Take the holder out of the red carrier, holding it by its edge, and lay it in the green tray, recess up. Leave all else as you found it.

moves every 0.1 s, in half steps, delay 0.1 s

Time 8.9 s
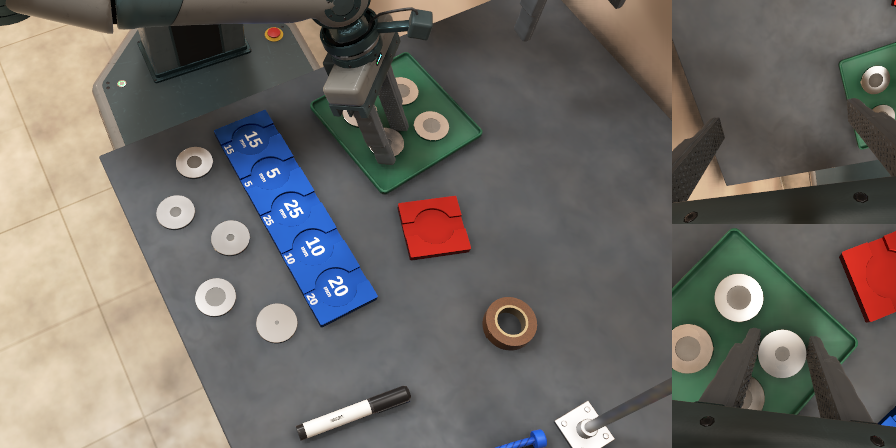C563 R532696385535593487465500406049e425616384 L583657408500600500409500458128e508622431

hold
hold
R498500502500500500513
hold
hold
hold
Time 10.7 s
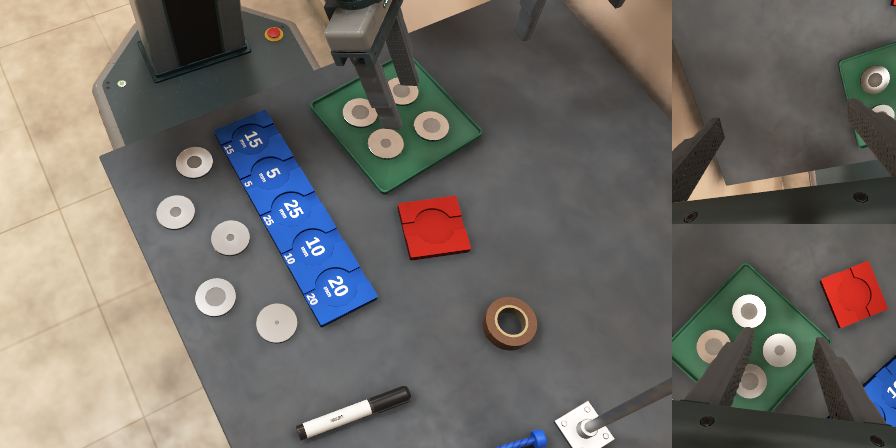C563 R532672385535593487465500406062e425601380 L583657408500600500409500458128e508622431

R500496502
hold
hold
hold
hold
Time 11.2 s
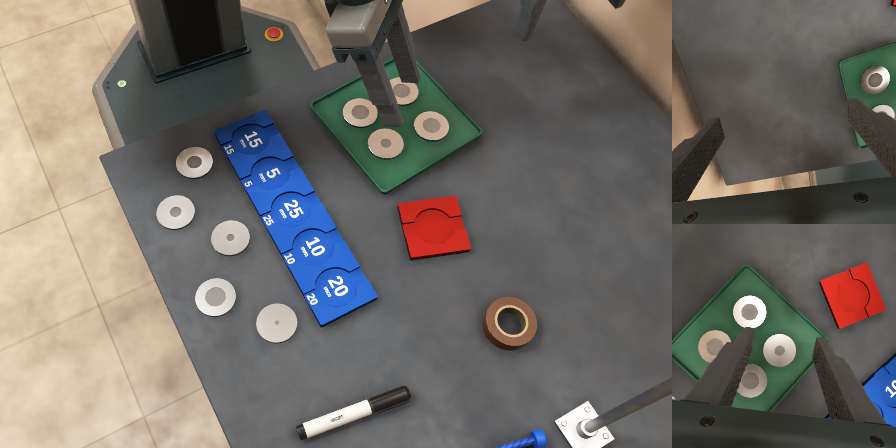C563 R532672385535593487465500406062e425601380 L583657408500600500409500458128e508622431

hold
R498498502
hold
hold
hold
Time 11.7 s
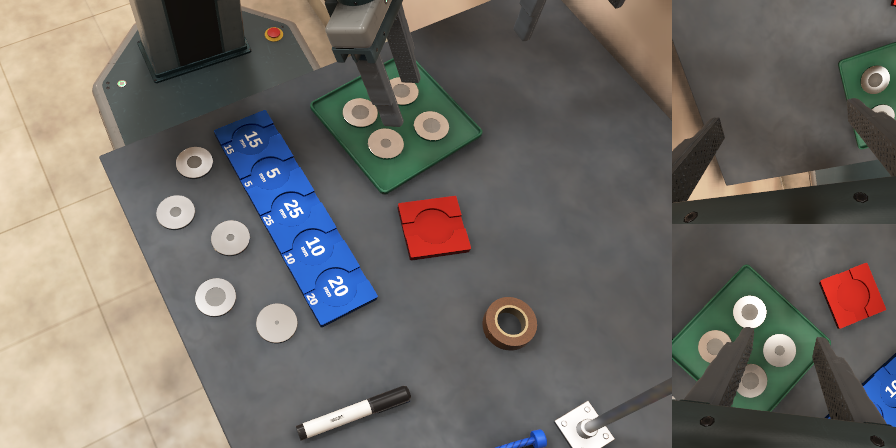C563 R532672385535593487465500406062e425601380 L583657408500600500409500458128e508622431

done
